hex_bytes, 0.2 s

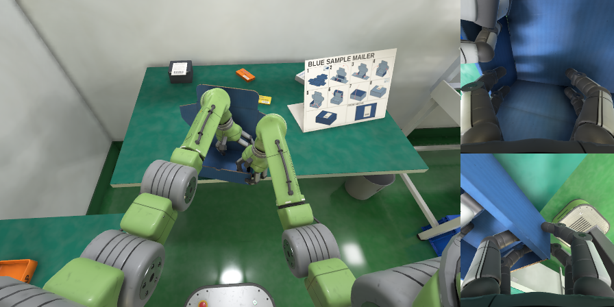R 65 676 406, -19 98 1, 65 13 -75, 12, tips 18 -14 141, 18 14 142, -18 12 142, -18 -11 140. L 26 671 521, 29 96 1, -93 28 24, 96, tips 19 53 147, 18 -59 147, -18 -58 147, -18 59 147. Base. Camera 721, 0 80 60, 100 0 0

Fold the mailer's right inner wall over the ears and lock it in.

7F88017FC800800800FF38008008008008008008008008008008008007F575D7078777FA81531A7FC84B7FF8008088078007E57EE800800800800800800
